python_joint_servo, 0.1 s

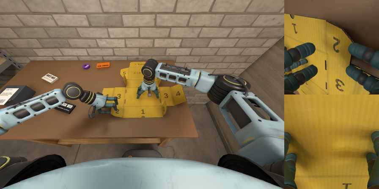R joints 75 20 -87 85 76 -86 -26, 480 -36 885, 0 0 -100, -2 100 0, 112, tips 19 -66 131, 19 66 131, -19 65 131, -19 -67 131. L joints 37 74 -56 125 98 -57 -51, 364 157 911, 1 -61 -79, -2 79 -61, 40, tips 19 28 112, 19 -28 112, -19 -28 112, -19 29 113. Torso joints 712. Base. Head 0 55. Camera 121 3 1402, 57 0 -82, 0 -100 0
right.servo_j([1.305, 0.346, -1.525, 1.484, 1.324, -1.501, -0.449])
right.gripper.move(0.112)
right.move_thumb(0.019, -0.066, 0.131)
right.move_index(0.019, 0.066, 0.131)
right.move_middle(-0.019, 0.065, 0.131)
right.move_ring(-0.019, -0.067, 0.131)
left.servo_j([0.647, 1.298, -0.978, 2.183, 1.712, -0.989, -0.898])
left.gripper.move(0.040)
left.move_thumb(0.019, 0.028, 0.112)
left.move_index(0.019, -0.028, 0.112)
left.move_middle(-0.019, -0.028, 0.112)
left.move_ring(-0.019, 0.029, 0.113)
torso.move(0.712)
base.move(0.000, 0.000, 0.000)
head.move(-0.002, 0.963)

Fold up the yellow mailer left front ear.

right.servo_j([1.295, 0.337, -1.534, 1.468, 1.320, -1.493, -0.452])
right.gripper.move(0.101)
right.move_thumb(0.019, -0.062, 0.132)
right.move_index(0.019, 0.063, 0.132)
right.move_middle(-0.019, 0.064, 0.132)
right.move_ring(-0.019, -0.059, 0.134)
left.servo_j([0.683, 1.260, -0.964, 2.203, 1.701, -1.024, -0.832])
left.gripper.move(0.039)
left.move_thumb(0.019, 0.027, 0.111)
left.move_index(0.019, -0.028, 0.113)
left.move_middle(-0.019, -0.029, 0.113)
torso.move(0.711)
head.move(-0.005, 0.962)
